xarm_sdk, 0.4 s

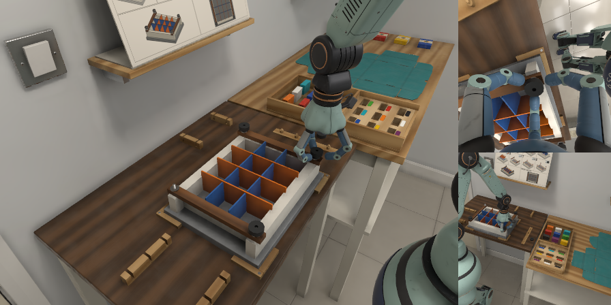R 287 -165 83, 0 -1 -100, -64 77 -1, 37, tips 0 -26 133, 23 13 133, -23 13 132. Base. Camera 115 436 554, 46 -65 -61, -82 -57 -2
arm.set_servo_cartesian([286.8, -165.3, 83.4, -179.5, -0.5, -140.3])
arm.set_gripper_position(222)
arm.move_thumb(0.0, -26.2, 133.0)
arm.move_index(23.1, 13.4, 132.8)
arm.move_middle(-23.2, 13.5, 132.1)
base.move(0.0, 0.0, 0.0)

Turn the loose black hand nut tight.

arm.set_servo_cartesian([286.8, -165.6, 83.4, -179.6, -0.4, -137.5])
arm.set_gripper_position(191)
arm.move_thumb(0.0, -21.2, 133.0)
arm.move_index(19.1, 10.4, 132.8)
arm.move_middle(-19.2, 11.5, 133.1)
base.move(0.1, 0.0, 0.0)
